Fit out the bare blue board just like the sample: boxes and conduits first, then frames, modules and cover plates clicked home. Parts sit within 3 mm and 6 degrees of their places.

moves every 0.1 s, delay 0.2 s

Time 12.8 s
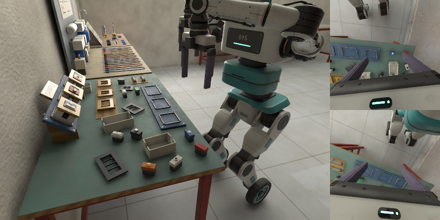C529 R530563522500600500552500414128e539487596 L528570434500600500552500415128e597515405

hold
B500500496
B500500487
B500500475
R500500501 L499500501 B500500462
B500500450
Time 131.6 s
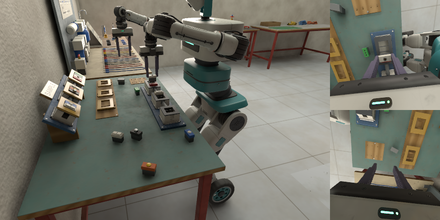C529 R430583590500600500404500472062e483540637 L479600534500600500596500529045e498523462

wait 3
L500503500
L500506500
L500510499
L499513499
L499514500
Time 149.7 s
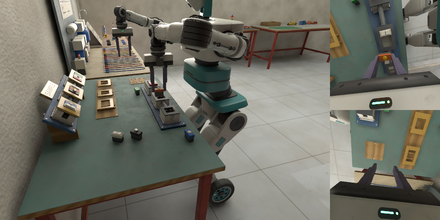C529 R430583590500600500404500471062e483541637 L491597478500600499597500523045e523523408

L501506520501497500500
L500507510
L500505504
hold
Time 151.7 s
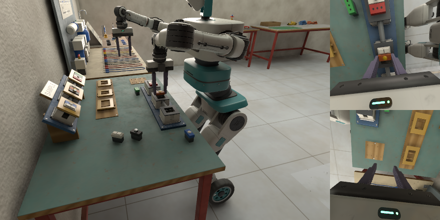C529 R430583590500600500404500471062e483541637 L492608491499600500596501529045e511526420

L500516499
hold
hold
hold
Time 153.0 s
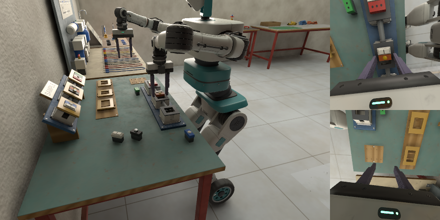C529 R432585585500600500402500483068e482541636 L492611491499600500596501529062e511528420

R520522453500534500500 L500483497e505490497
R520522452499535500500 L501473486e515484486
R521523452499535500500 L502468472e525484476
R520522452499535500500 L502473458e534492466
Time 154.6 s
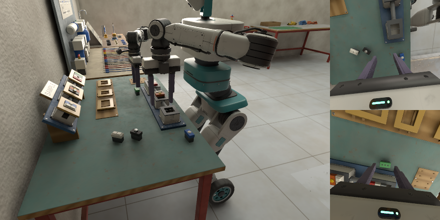C529 R456611530500600500463500593068e461550604 L496587421500600501596500529062e562530388

L502493453e513501499
L502494461e508499500
L501495469e504500500
L500497479
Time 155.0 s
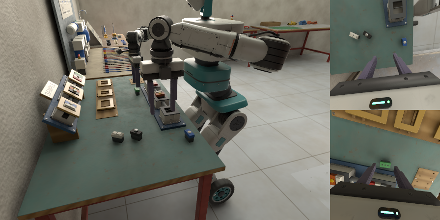C529 R456611530500600500463500593068e461550604 L497584399500600501596500529062e570532387

L500499488
L500499495
hold
L500500500
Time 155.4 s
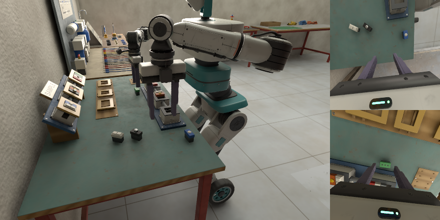C529 R456611530500600500463500593068e461551604 L498583391500600501596500529062e571532387

L500500500
R500501500
R500506500
R501511500
R500515501
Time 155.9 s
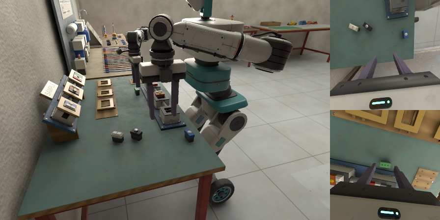C529 R456611530500600500463500593068e461551604 L498583391500600500596500529062e571532387

R500517500
R500514500
R500509500
hold
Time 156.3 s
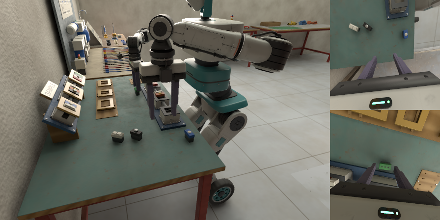C529 R456618530500600500463500593068e461553605 L498583391500600500596500529062e571532387

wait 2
R500500500500500500460
R500500500500500500460
R500500500500500500460
hold
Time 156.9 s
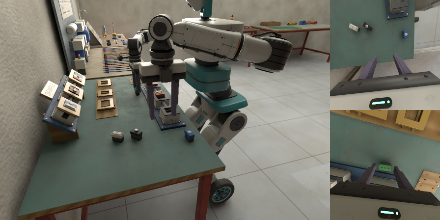C529 R456620530500600500463500593068e462554605 L498583391500600500596500529062e571532387

R500500500500500500460
R500500500500500500490
R500496500500500500490
R500488500500500500490
R501475500500498500500
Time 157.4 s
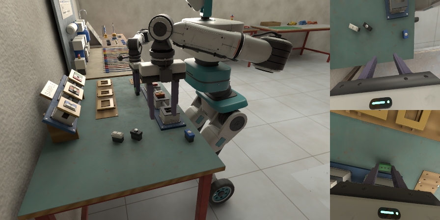C529 R456620530500600500463500593045e462554605 L498583391500600500596500529062e571532387

R502460502500496500500
R505453504500489500500
R510454508500478499500
R514466511501469499500
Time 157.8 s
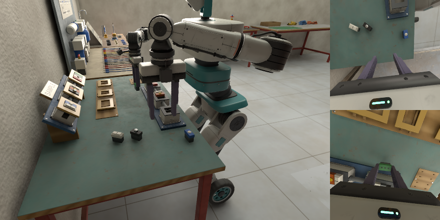C529 R456609530500600500461500592045e461550605 L498583391500600500596500529062e571532387

R516482513501465500500
R517493513500464500500e504496512
R517497513500464499500e506497513
R517498513501464499500
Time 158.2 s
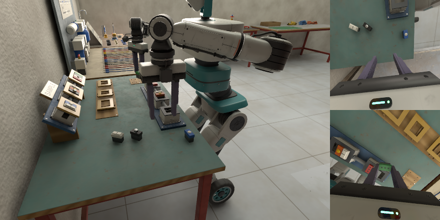C529 R461595534500600500431500573045e462544608 L498583391500600500596500529062e571532387

R518499513501464500500
R516500513500465500500
R515502512500467499500
R513507510500472499500
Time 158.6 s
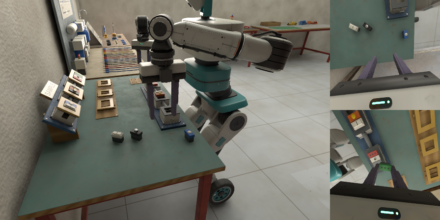C529 R468593539500600500403500526045e464543613 L498583391500600500596500529062e571532387

R510513507500479500500
R507515505500486500500
R503512503500493500500
R501508501
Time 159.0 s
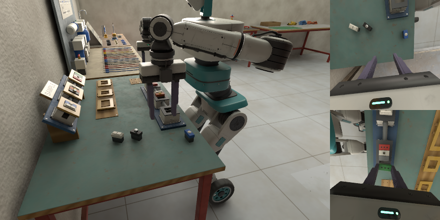C529 R475596545500600500403500477045e467546617 L498583391500600500596500529062e571532387

hold
hold
hold
hold
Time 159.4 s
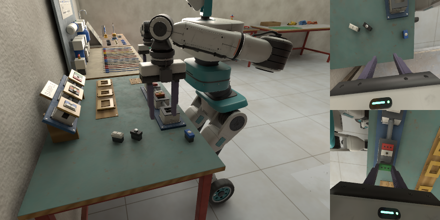C529 R476600545500600500404500471045e468548619 L498583391500600500596500529062e571532387

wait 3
R500503500
R499506500
R500510500
R500512500
R500513500
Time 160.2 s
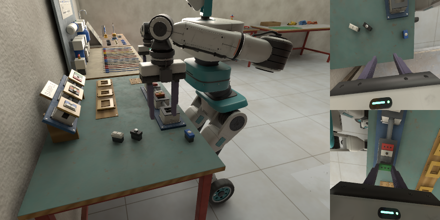C529 R476602545500600500404500471045e468548619 L498583391500600500596500529062e571532387

R500513500
R500513500
R500513500
R500514500
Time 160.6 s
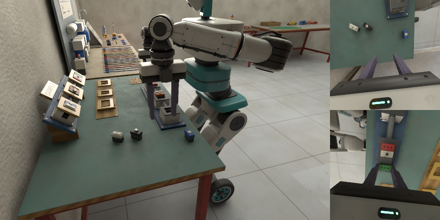C529 R476607545500600500404500471045e468551619 L498583391500600500596500529062e571532387

R500515500
R500517500500500499500
R500513500
hold
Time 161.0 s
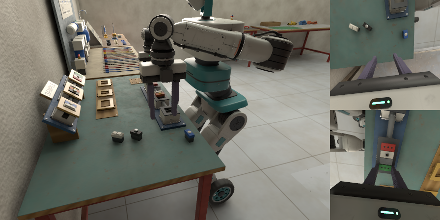C529 R476610545499600500404499471045e469553620 L498583391500600500596500529062e571532387

hold
R500505500500500499517 L492504503500502500506
R500501500 L484509507500505500500
R500500500 L473516513500510500500
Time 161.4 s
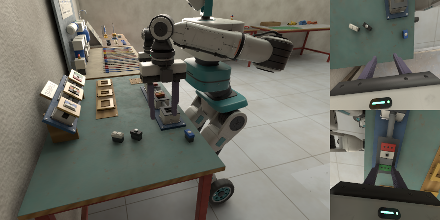C529 R476611545500600500404500471045e469553620 L498583391500600500596500529062e571532387

R500499500 L464521518500514500500
L458525522500515500500
R500500500500500500500 L455527523500516500500
L455527522500517501500
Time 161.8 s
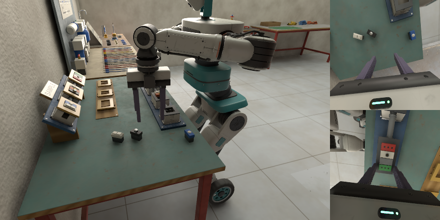C529 R476610545500600500404500471062e469553620 L485591397500600500599500513068e561532388

R500499500 L456527522500516501500
R500491500 L458525521500515501500
R498482502 L462523519499514501500
R490472510e504484508 L469519515499512501500
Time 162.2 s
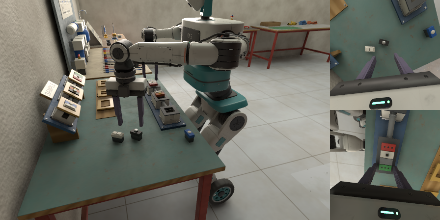C529 R476610545500600500404500471062e469553620 L465602407501600501599499488068e541533393

R479466520e510480517 L476514512500509501500e476503515
R470470529 L483509508500506501500e484501511
R464478536 L489505504500503501500
R460484540 L496503502
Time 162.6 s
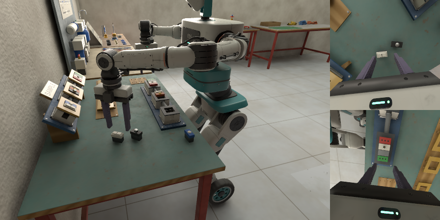C529 R469597551500600499404500471062e471547624 L453610414501600500596499472068e527536401

R459486540
R459486540
R459487540
R461488538
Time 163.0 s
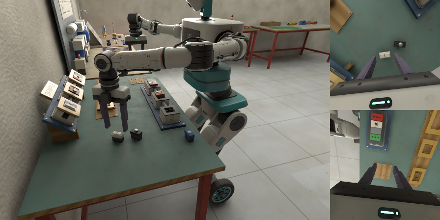C529 R452590568501600499404500471062e480544634 L451611414500600500596500471068e525537403

R465489534 L500500500500501500500
R471491527
R477493521 L500500500500500500500
R484496514
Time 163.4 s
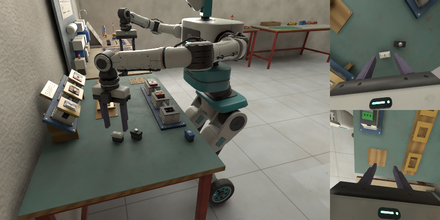C529 R437585582501600499404500471062e483543637 L451611414500600500595500470068e525537403

R491498508
R496499504
hold
hold
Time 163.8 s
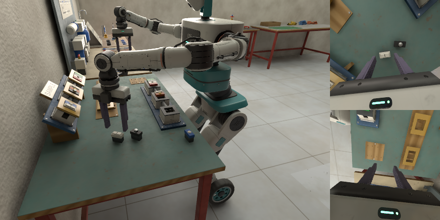C529 R430583589500600499404500471062e482543636 L451611414500600500595500470068e525537403

hold
L500506499
L499512499500499500500
L499516500
L500517501
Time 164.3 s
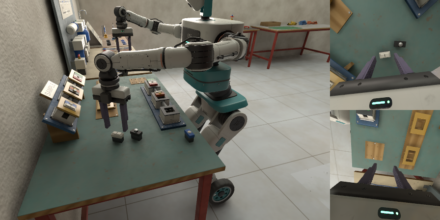C529 R430583590500600500404500471062e482543636 L451612414500600500595500470068e525537403

L500514500
L500509500
L500504500
hold
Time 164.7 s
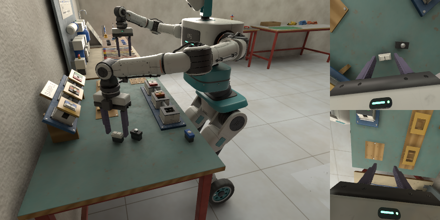C529 R430583589500600500404500471062e482543636 L451618414500600500596500471068e524540403

hold
L500500499500500500460
L500500500500500500460
L500500500500500500460
L500500500500500500460
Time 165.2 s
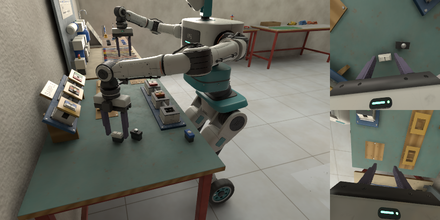C529 R430583589500600500404500471062e482543636 L451619414500600500596500471068e524541403

L500500500500500500460
L500500500500500500490
L500495500500500500490
L500487500500500500490
L504473503500499500500
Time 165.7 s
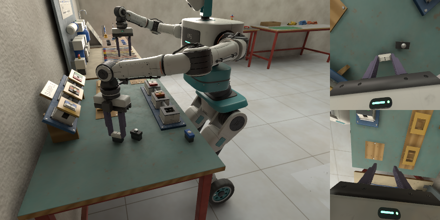C529 R430583589500600500404500471062e482543636 L451619414500600500596500471045e524541403

L511458508500496500500
L523456515500492500500
L537467524500489499500
L547480530500486499500
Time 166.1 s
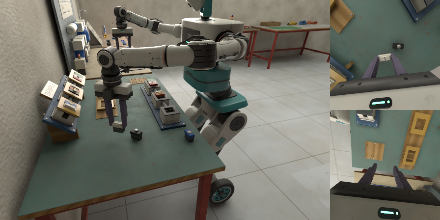C529 R430583589500600500404500471062e482543636 L454605417499600500597501475045e527536401

L552490533501484499500e531490485
L554495534501483499500
L554497535501483499500
L552498534501484499500
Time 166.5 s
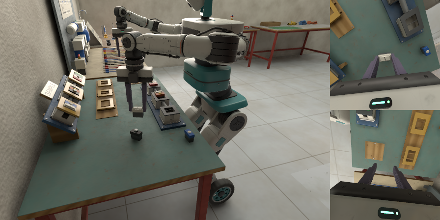C529 R430583589500600500404500471062e482543636 L474598429499600499600501496045e539530395

L548499531501485499500
L541501527501487499500
L533504522501489499500
L523506516501493499500e504498499
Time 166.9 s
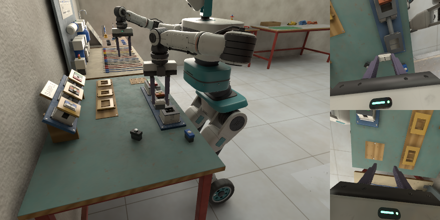C529 R430583589500600500404500471062e482543636 L493597442499600499599502517045e549529391

L513507509501496499500
L506506504
hold
hold
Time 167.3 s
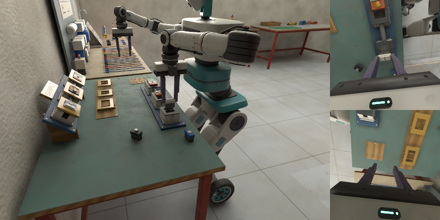C529 R430583589500600500404500471062e482543636 L504599449499600500596501529045e551529390

L500500500
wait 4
L500503500
L501506500
L501510500
L500513500
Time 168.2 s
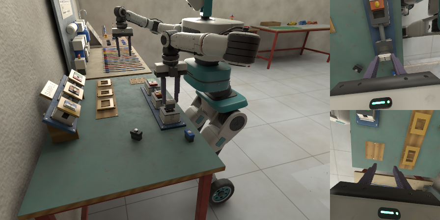C529 R430583590500600500404500471062e482543636 L505600449500600500596500529045e552529390

L500514500
L500514500500500500500
L501514500
L501515499
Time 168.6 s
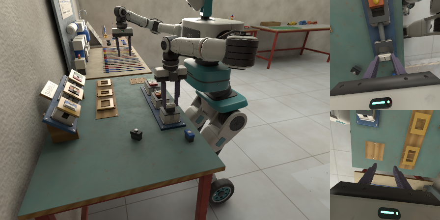C529 R430583589500600500404500471062e482543636 L505605449500600500596500529045e551532390

L501515499
L501516499
L501514499
L501513499
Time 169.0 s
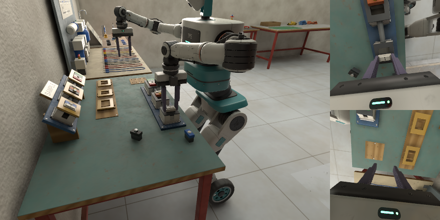C529 R430583590500600500404500471062e482543636 L505609449499600500596501529045e551534390

L501514499
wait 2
L501508499500500499510
L501503499
R499499499 L501502499
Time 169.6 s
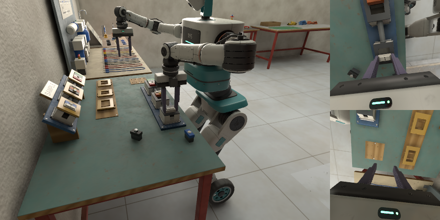C529 R430583590500600500404500471062e482543636 L505611449499600500596500529045e550534390

hold
L500500500
hold
hold
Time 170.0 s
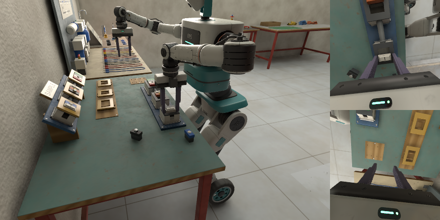C529 R430583589500600500404500471062e482543636 L505611449500600500596500529055e550535390

hold
L500497500
L500495500
L500491501
L500488501e501492501
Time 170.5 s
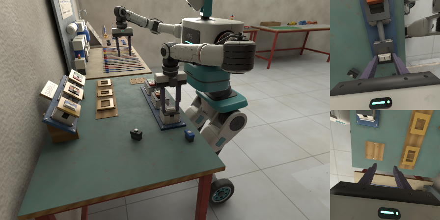C529 R430583589500600500404500471062e482543636 L505610449500600500596500529055e550534390

L499489501
L500491500
L500494500
L500497500
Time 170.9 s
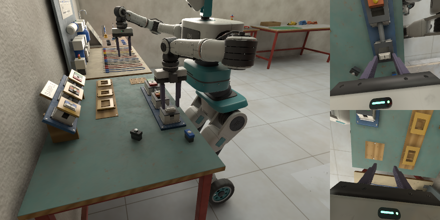C529 R430583590500600500404500471062e482543636 L505606449500600500596500529055e551532390

hold
hold
L500500500
hold
L500500500500500500483
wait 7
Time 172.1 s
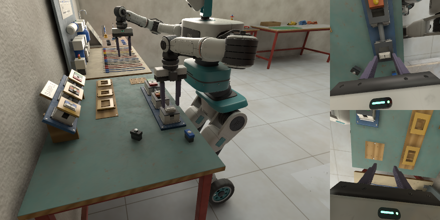C529 R430583589500600500404500471062e482543636 L505604449500600500596500529055e551531390

hold
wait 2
L500502500
L500505500
L500508500
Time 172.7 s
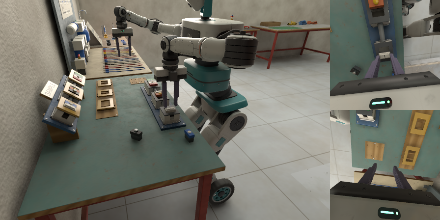C529 R430583589500600500404500471062e482543636 L505604449500600500596500529038e551531390

L500510500
L500510500
L500510500500500501500
L501512500
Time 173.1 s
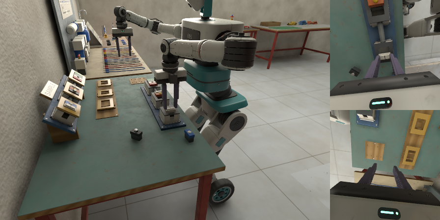C529 R430583589500600500404500471062e482543636 L505607449501600500596499529038e550532390

L501515500
L501517500
L501519500
hold
